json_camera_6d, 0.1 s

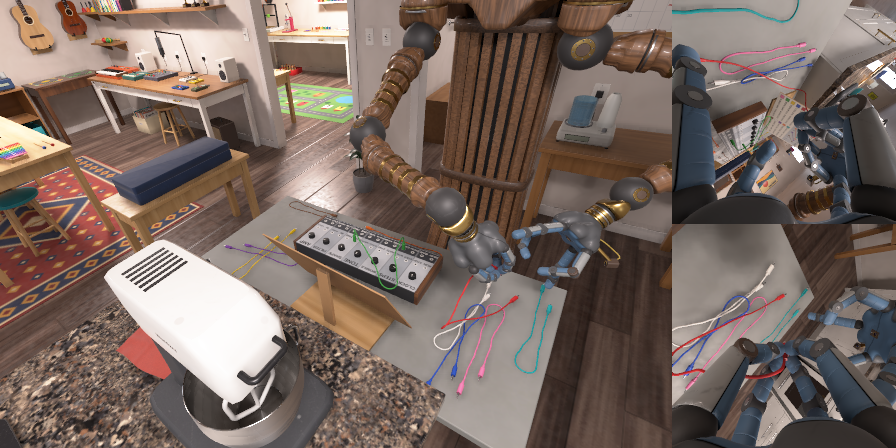R 407 114 889, 63 53 57, 69 -5 -72, 4, tips 0 -11 177, 14 0 178, 0 12 179, -10 1 178. L 513 106 913, -74 64 22, 24 56 -80, 42, tips 0 31 166, 136 0 166, 0 -30 163, -138 0 164. Base. Camera 879, -9 -80 -59
{"right": {"position": [0.407, 0.114, 0.889], "rotation": [0.352, -0.845, 0.402, 0.692, -0.055, -0.720], "gripper": 0.004, "thumb": [0.000, -0.011, 0.177], "index": [0.014, 0.000, 0.178], "middle": [0.000, 0.012, 0.179], "ring": [-0.010, 0.001, 0.178]}, "left": {"position": [0.513, 0.106, 0.913], "rotation": [0.631, 0.532, 0.564, 0.242, 0.556, -0.795], "gripper": 0.042, "thumb": [0.000, 0.031, 0.166], "index": [0.136, 0.000, 0.166], "middle": [0.000, -0.030, 0.163], "ring": [-0.138, 0.000, 0.164]}, "base": [0.000, 0.000, 0.000]}

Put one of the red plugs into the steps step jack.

{"right": {"position": [0.386, 0.114, 0.893], "rotation": [0.353, -0.844, 0.403, 0.693, -0.054, -0.719], "gripper": 0.000, "thumb": [0.000, 0.023, 0.148], "index": [-0.036, 0.001, 0.129], "middle": [0.000, -0.039, 0.128], "ring": [0.039, 0.000, 0.129]}, "left": {"position": [0.530, 0.104, 0.921], "rotation": [0.655, 0.494, 0.571, 0.255, 0.567, -0.783], "gripper": 0.044, "thumb": [0.000, 0.032, 0.165], "index": [0.142, 0.000, 0.161], "middle": [0.000, -0.031, 0.163], "ring": [-0.145, 0.000, 0.158]}, "base": [0.000, 0.000, 0.000]}
